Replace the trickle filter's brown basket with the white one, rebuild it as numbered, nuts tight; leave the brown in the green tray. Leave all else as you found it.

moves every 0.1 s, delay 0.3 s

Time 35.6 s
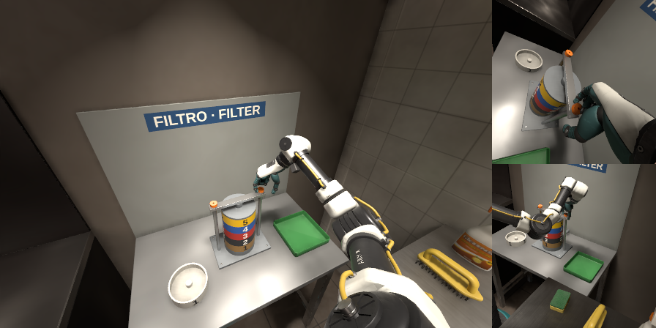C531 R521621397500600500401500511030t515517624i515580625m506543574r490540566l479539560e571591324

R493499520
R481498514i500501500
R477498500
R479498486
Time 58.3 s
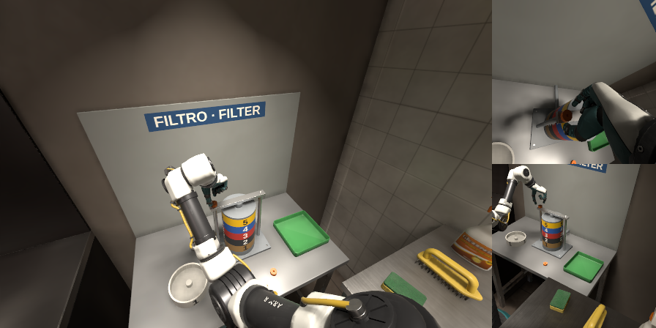C531 R468617381500600500514500599024t515519624i516574626m506544574r490540566l479539559e493618302

hold
hold
R501498498
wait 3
R501500499
R502502500
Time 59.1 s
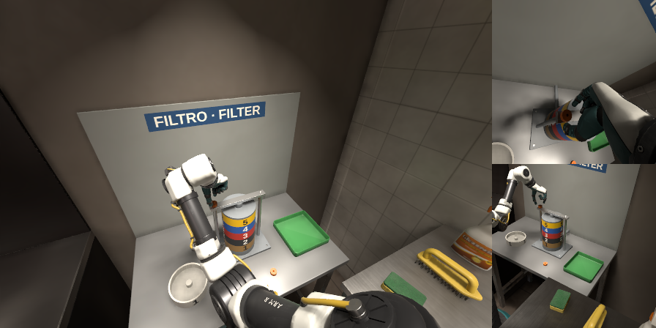C531 R468617381500600500514500599024t515519624i516574626m506544574r490540566l479539559e493619302

R501506500
R500509499
R500510499
R500508498t500506500i500494500
R500504498t500512500i500488500
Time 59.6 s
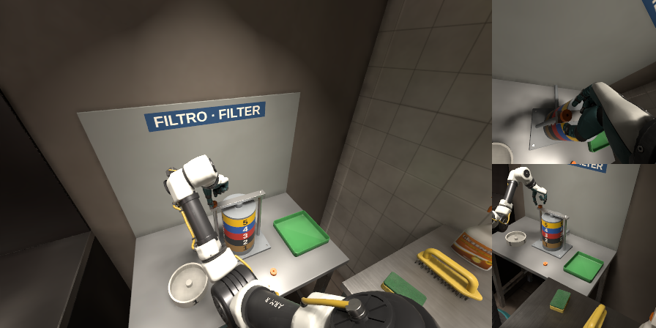C531 R469619382500600500514500599024t515519624i516574626m506544574r490540566l479539559e494620301

R500501499t500512500i500488500
R500499499t500503499i500496499
Rt501508497i501491497m500500498r500500498l500500499
Rt501516495i502484494m500500497r500500497l500500497
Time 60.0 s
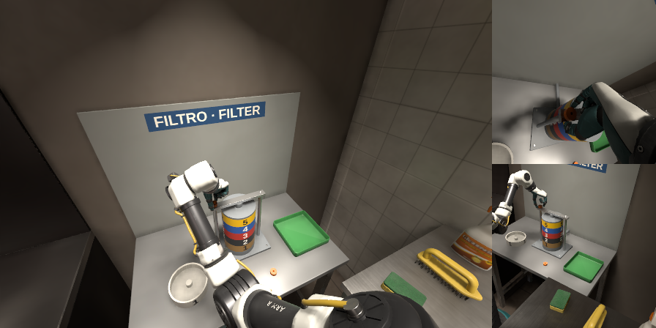C531 R469623382500600500514500599013t515527625i516566626m506544574r490540566l479539559e495621300

Rt502519494i503481493m500500497r500500497
R500498498500498500500i503482494m500500497r500500497l501501498
R500498498500490500500t502519494m500500497r500500497l501501498
R500498498500480500500m500500497l501501498
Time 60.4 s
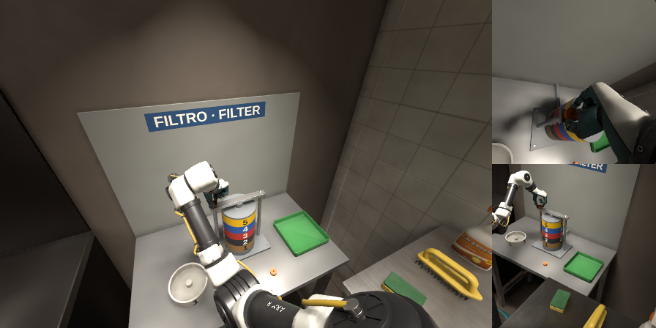C531 R469623382500600500514500599011t515528624i515564625m506544572r490540564l478540557e495621300

R500498499500469500500m500500497r500500497l500500498
R500498499500462500500
R500498498500459501500m500500497r500501497l500500498
R500498498500458501500
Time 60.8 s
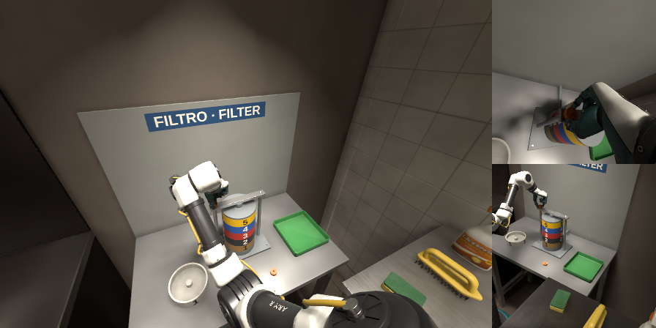C531 R469623382501600500493500600010t516529624i516564625m506544568r490540560l479541554e501623302

R500498498500458500500t500518495m500500497l500501498
R499498498500458500500
R500498497499458501500t500517495m500501498r500501499l500501499
R500498497499459501500
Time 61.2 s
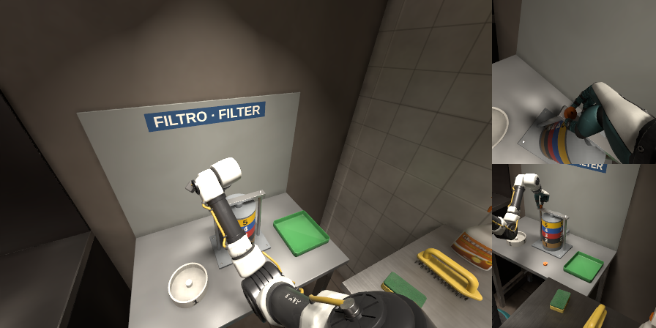C531 R469623382500600500438500578010t516529623i516565625m507544565r490541557l478541552e516622310

R500498498500465500500
R500498498500473500500i503480493r500502499
R501498497499485500500
hold
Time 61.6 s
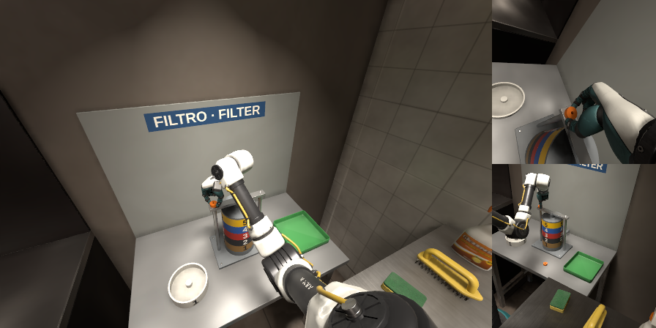C531 R469623382500600500404500529010t515530624i516565625m507545562r490542556l478542551e525616318

R501498498500499500500
R501498498500500500500
hold
hold
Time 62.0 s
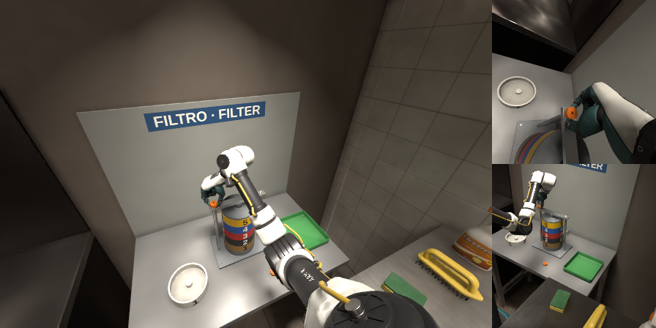C531 R469623381500600500401500511010t515530624i516566625m507545562r490543556l478542551e525614320

Rt501508498i501490497
R502498497t500501500i500499500
R504498497t500498500i500502500
R504497497t500495500i501503500
R504497497t500488500i501508499m500499503r500499502l500499501
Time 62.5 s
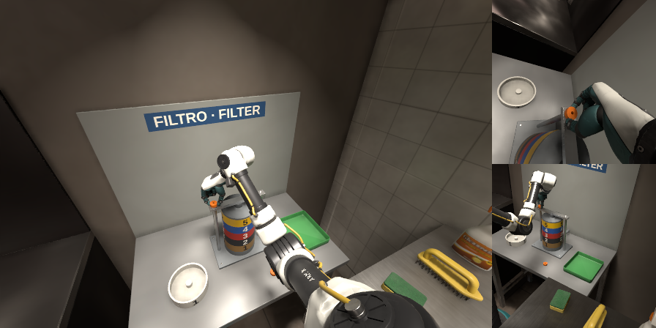C531 R469623381500600500401500510011t514530624i515567626m507545562r490543556l478542551e526614321

R504498498t500489500i500508499m500499507r500496504l500500503
R504498498t501492500i500507499m500499508r500499505l500499503
R503497498i500503500m500500506r500499503l501498506
R502497498i500499501m500500505r499501504
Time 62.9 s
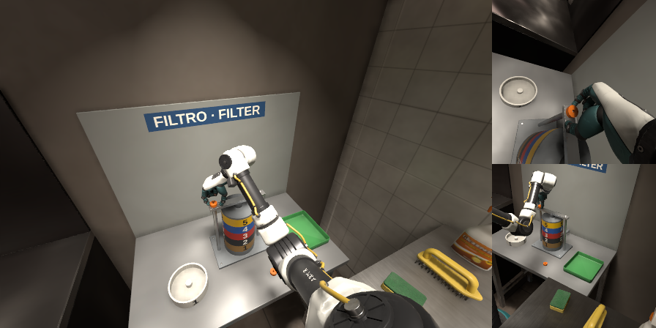C531 R470623381500600500401500511025t514520624i516577625m507544566r490541558l478541552e527614321

R502498497t500499501r499500504l500500503
R506498489i500497500l500500502
R512498483i500496499r500500502
R519498487
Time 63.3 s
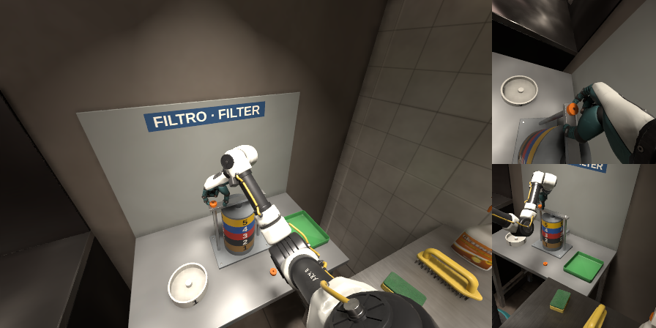C531 R472622381500600500401500511030t515517624i515580626m507544573r490541563l478540558e529614321

R523498498i500492500r500499501
R518498512i500492500
R508499522i499493500
R492499522r500500501
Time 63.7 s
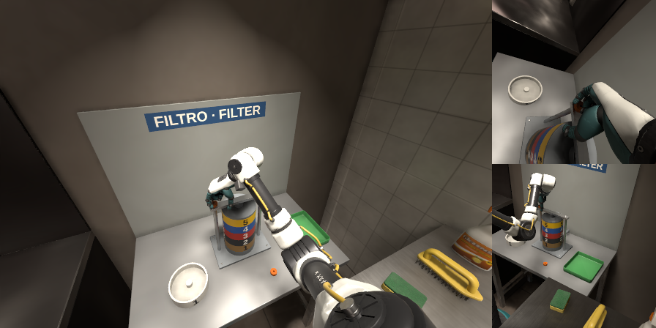C531 R478622377500600500401500510030t515516625i516580625m507544574r490541565l478539559e540614320

R480498512i499502500
R477497496i500504500m500500501
R480498483i500509501
R492498475i501509501
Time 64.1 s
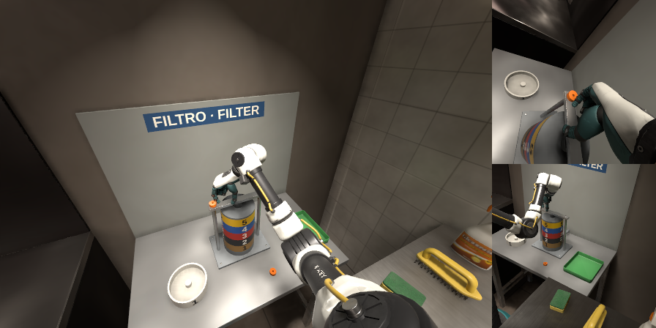C531 R477622384500600500401500511025t515516625i515570625m507544574r490540566l478539559e533611323

R506498472
R519497483
R524499498i501495500
R518500514i500494499
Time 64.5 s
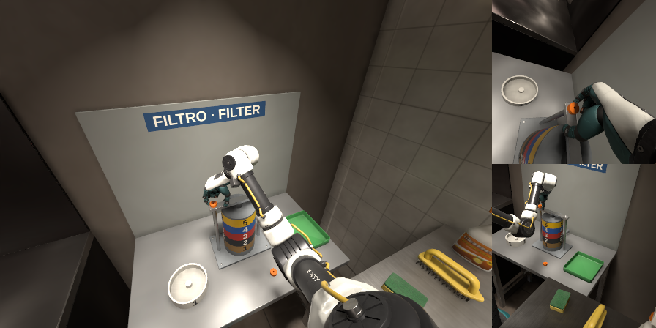C531 R474622377500600500401500511032t515516625i515583626m507544575r490540566l478539559e534615319

R507500523
R492499522i498498499
R479499512i499501500
R476498496i499503501
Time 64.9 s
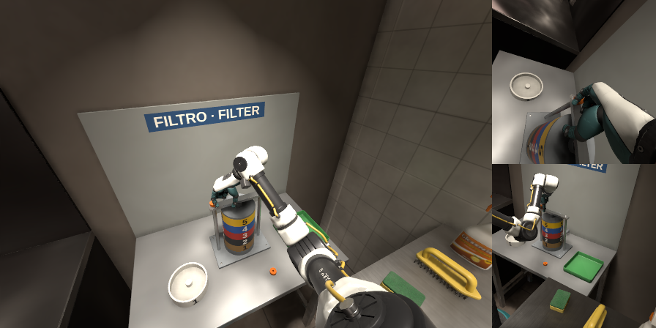C531 R480622382500600500401500510028t515516625i516575625m507544575r490540566l478539559e539612323

R480498483i499508501
R492498475i500508501
R506499472i502502500
R520498483i502498501
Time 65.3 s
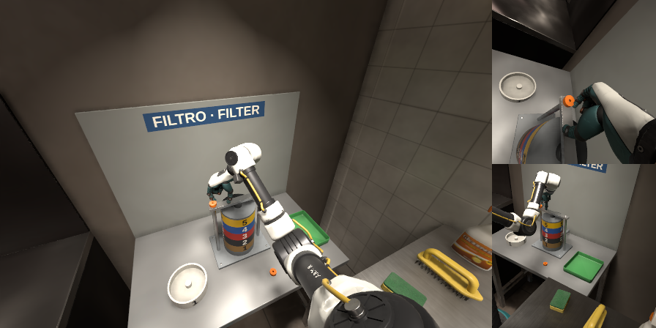C531 R473622382500600500401500512029t515516625i513578625m507544575r490540566l478539559e529612321

R525498498i502495500
R518499513i501494500
R507500523i499492500
R492500522
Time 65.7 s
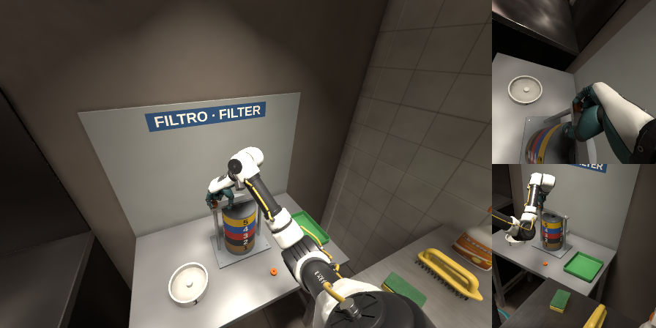C531 R478621377500600500401500510032t515516625i516584626m507544575r490540566l478539559e540614321

R480499513
R476498497i499503500
R479498483i499507500
R492498474i500508500
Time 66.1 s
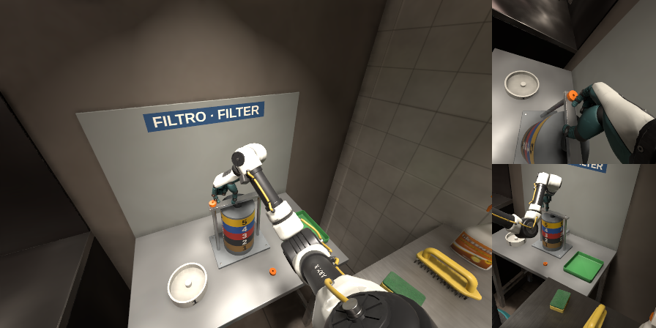C531 R477622385500600500401500511025t515516625i516570625m507544575r490540566l478539559e533611323

R506498471i502502500
R520498483i502498500
R524499498i502495500
R518499513i500495500
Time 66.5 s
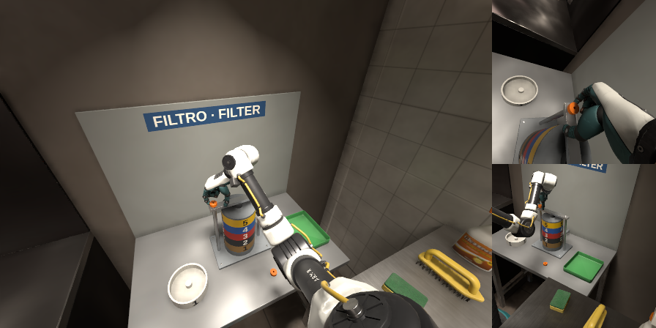C531 R474622377500600500401500511032t515516625i514583625m507544575r490540566l478539559e534615319

R508500522i499493499
R492499522
R479499513
R476498497i499504501
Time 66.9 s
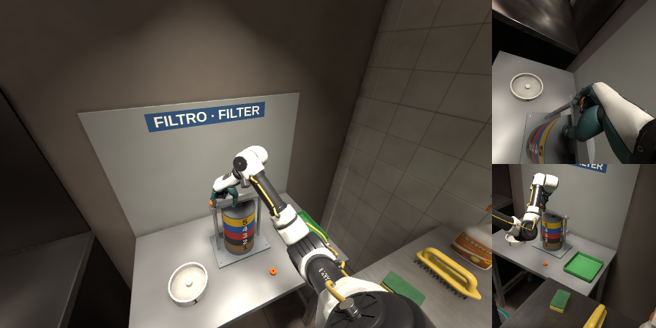C531 R480621382500600500401500510028t515516625i516575625m507544575r490540566l478539559e539612323

R480498483i499508502
R493499474i500508502
R506499472i502502500
R520498483i502498500
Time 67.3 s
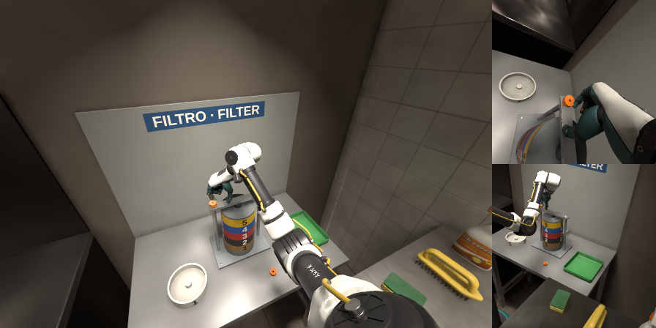C531 R473621382500600500401500511029t515516625i513578625m507544575r490540566l478539559e529612321

R524498498i502495500
R519499513i500495500
R508500522i499493499
R493500523i498497499
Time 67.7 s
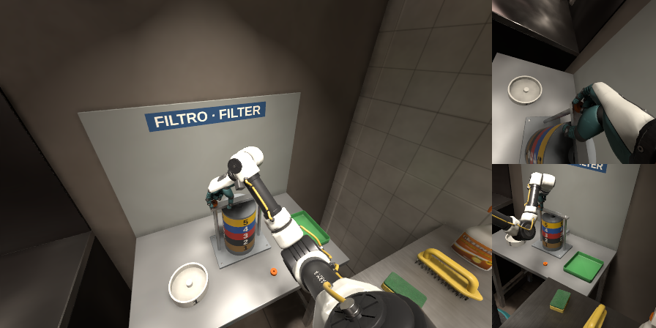C531 R478621377500600500401500510032t515516625i516583626m507544575r490540566l478539559e540614321

R479499514i498501500
R476498497
R479498484i498507501
R487499483i500507501
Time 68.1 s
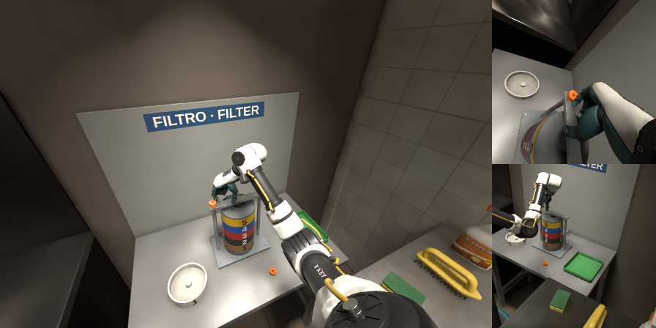C531 R477621385500600500401500511026t515516625i516570624m507544575r490540566l478539559e532611323

Ri501502500
hold
Ri501499500
Ri501498500
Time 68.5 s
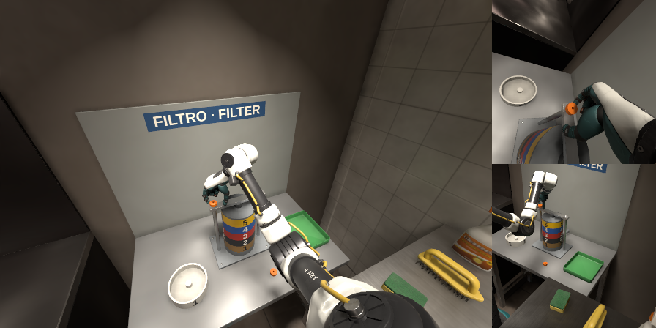C531 R472621381500600500401500511030t515516625i514579626m507544575r490540566l478539559e529613321

Ri501497500
Ri500496500
R500499499
hold
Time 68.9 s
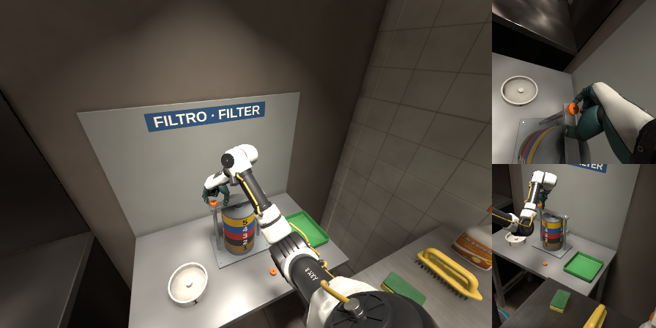C531 R472622381500600500401500511030t515516625i515580626m507544575r490540566l478539559e528613321

Ri500496499
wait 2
R506498490i500495500
R512498482
R520498486i501493500
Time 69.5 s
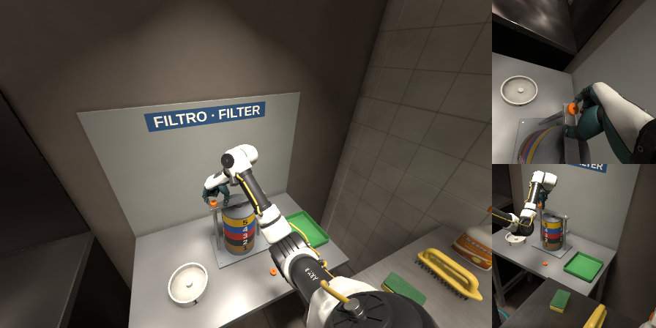C531 R472622381500600500401500511030t515516625i515579625m507544575r490540566l478539559e529613321

R524498498i501490499
R519498512i500489499
R509499523i498492499
R498499523i499501500
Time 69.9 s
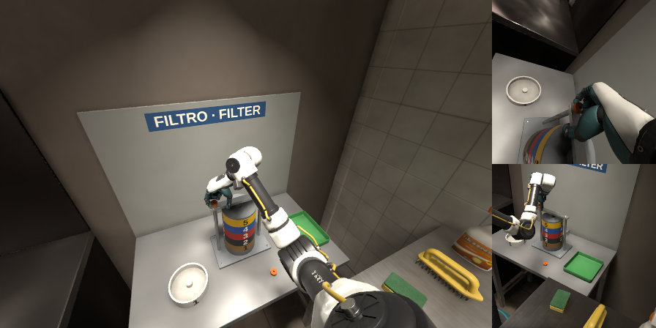C531 R477622377500600500401500510031t515516625i516582626m507544575r490540566l478539559e540614320

R490498518i500504501
R479498508i500505501
R473498498t500502499i500501500
R476498486t500502500
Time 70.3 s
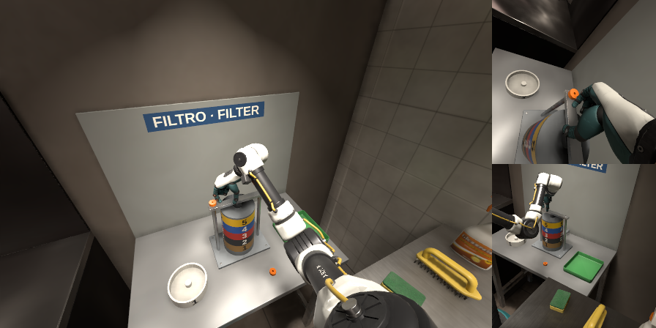C531 R479622385500600500401500511027t515516625i515573625m507544575r490540566l478539559e534610324

R484499480501501500500t500502500
R491500485500508500500t500506499i500494499m500500499r500500499
R496500494500517500500t500502500i500498500r501500500
R498500499500532500500t500507499i500494500r500500499
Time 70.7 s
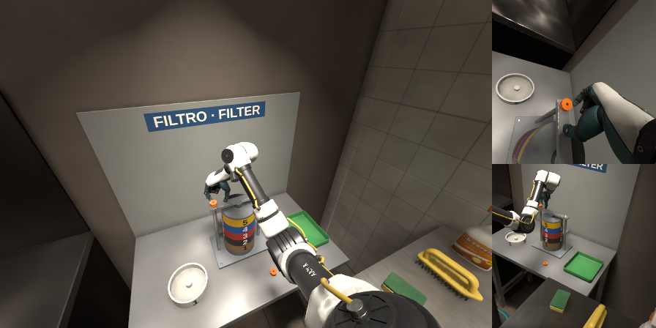C531 R470622384500600500401500511026t515518624i515575625m507544575r490540566l478539559e526613322

R498500499500545500500t500499501i500501501r500500501
R498498498500551500500t500498500m500500501r500500501
R499497498501551500500r500500501
R500498498501552499500i500501500
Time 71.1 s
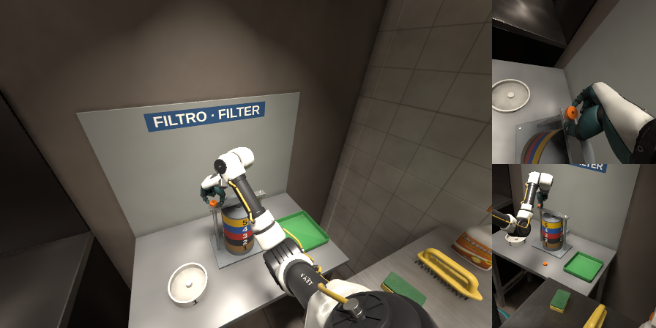C531 R468623382500600500410500544018t515523624i515571625m507543574r490540566l478539559e521619314

R500499498500553499500r500500499
R500499498500554499500
R500499499500553499500i500499500
R499498499500552499500t500505500i500494499m500500499
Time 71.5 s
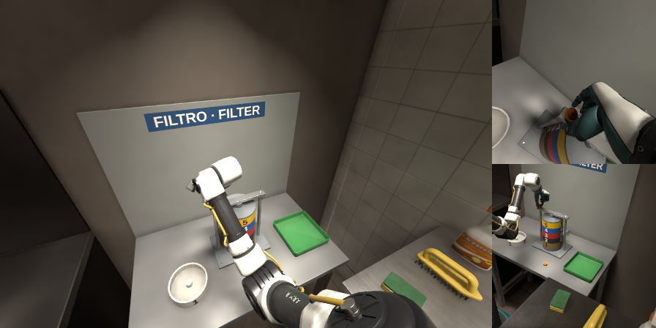C531 R468623382499600500465500594023t515520624i515573626m507543574r490540567l478539559e504623304

R499498499500550499500t500503500i500496500m499500500
R500497498501534499500t500511500i500490500
R500497498501513499500t500504499i500496499
Rt500501500i500497500
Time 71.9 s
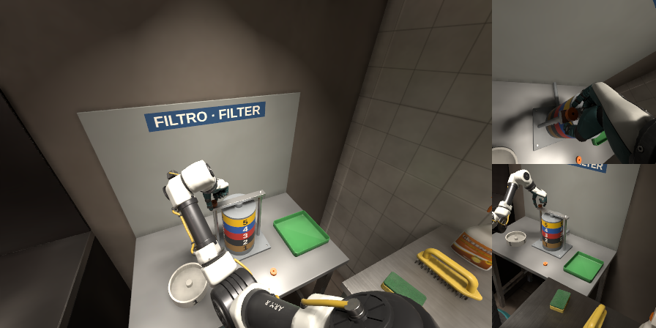C531 R468623382499600500541501591019t515523624i515570625m507543574r490540566l478539559e489617301

Rt500503499i500494499
R500499499t501512498i502487497m501500497r500500498l501500498
Rt502519495i503481494r500500497
Rt502520494i503482493m500500497r500500497l501500497
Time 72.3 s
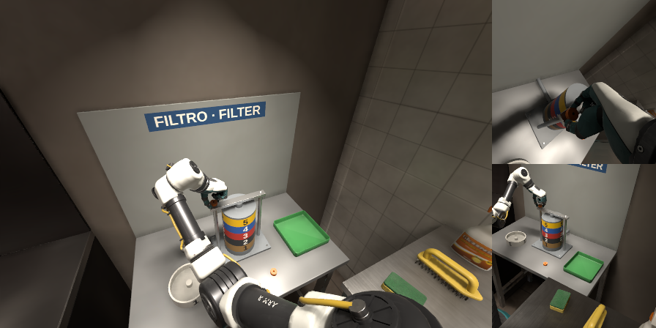C531 R469622382500600501559500581013t515526624i515566625m506543574r490540566l478539559e488615302

Rt502520494i503480493m500500497r500500497
Rm500500497r500500497l500500498
Rm500500497r500500497l500500498
R500498498m500500497r500500497l500501498
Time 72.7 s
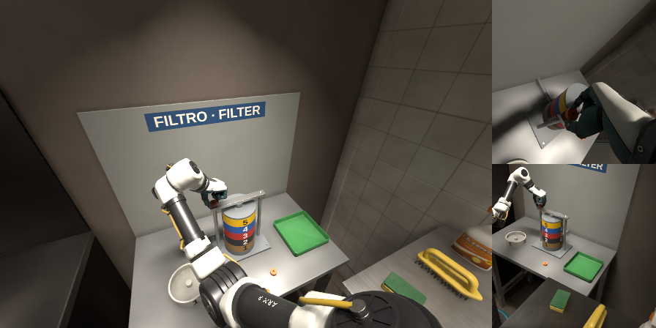C531 R469623382500600500559500581010t515528624i516563625m506544571r490540563l479539556e488615302

R500497497
Rm500500497r500501497l500501498
hold
Rm500500497l500501498
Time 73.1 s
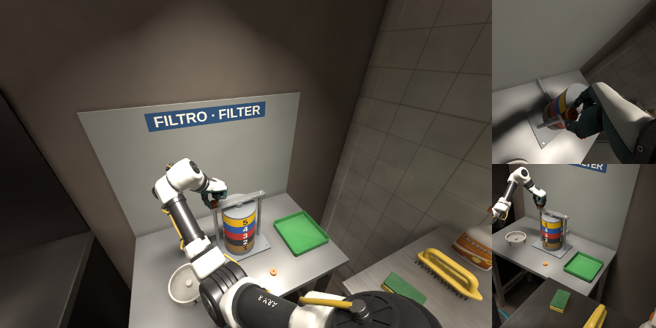C531 R469623382500600500559500581010t515528624i516563625m507544567r490540559l479540554e488615302

hold
R500498498500498500500m500501498r499501499
R500497498500492500500
R500496498500486500500
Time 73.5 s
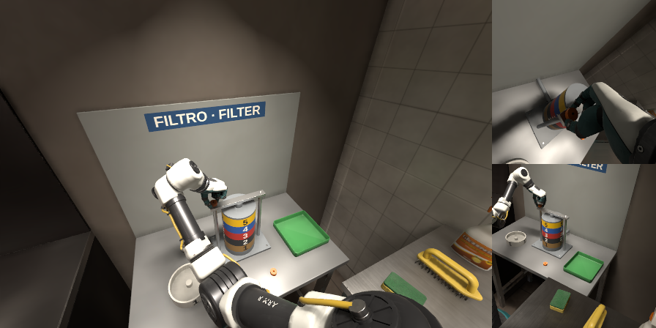C531 R469622382500600500559500581010t515528624i516563625m507544564r490541557l478541551e488615301

R500496498500481500500r500502499
R500497498500474500500
R500498498500467500500
R500498498500462500500
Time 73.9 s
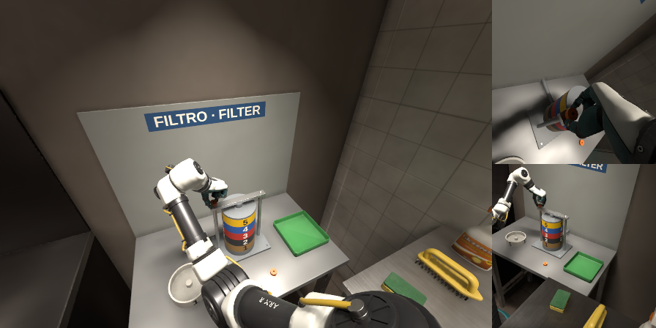C531 R469622382500600500543500590011t515528624i516563625m507545562r490542556l478542551e490617301

R500498498500460500500
R500498498500459500500
R500498498500460500500
R500499498500459501500
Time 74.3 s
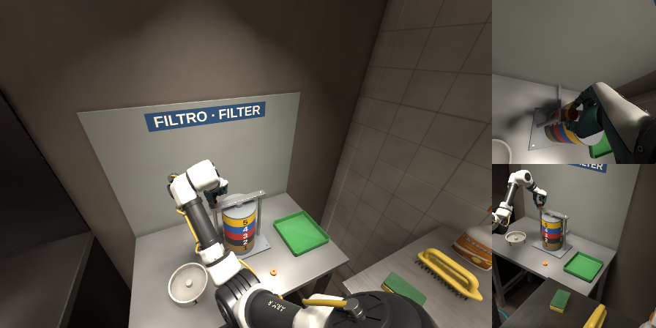C531 R469622382500600500491500600010t515529624i516564625m507545562r490543556l478542551e499622302

R500499498499460501500
R500498498499460500500
R500498498500460500500
R500498498500459501500
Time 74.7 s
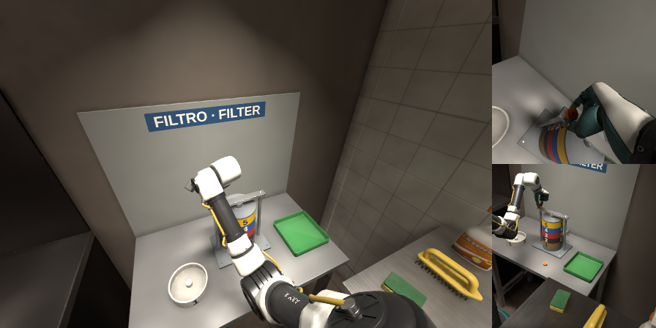C531 R468622382501600500436500577010t515529624i516564625m507545562r490543556l478542551e514622309

R500498498499460501500
R500498499499460500500
R500498499499460500500
R500497498499463501500
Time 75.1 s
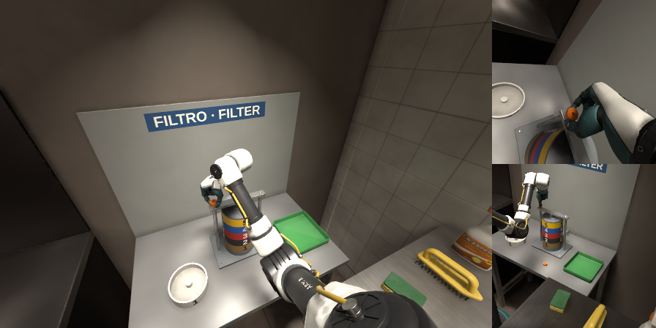C531 R468622381501600501404500528010t515529624i516564625m507545562r490543556l478542551e524616318

R501497498500469501500
R501498499500478500500
R500498498500490500500
R500498498
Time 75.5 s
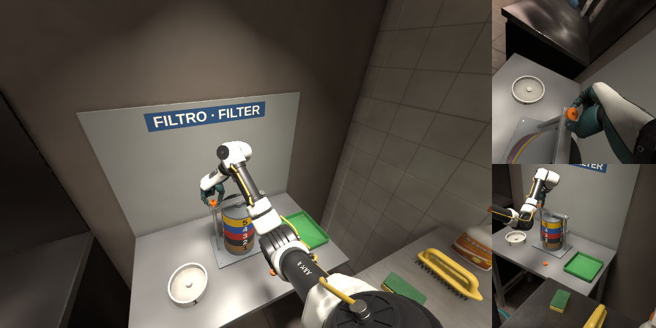C531 R468622381500600500403500475010t515529624i516564625m507545562r490543556l478542551e520607325

R500498498500500500500
hold
hold
R500497499
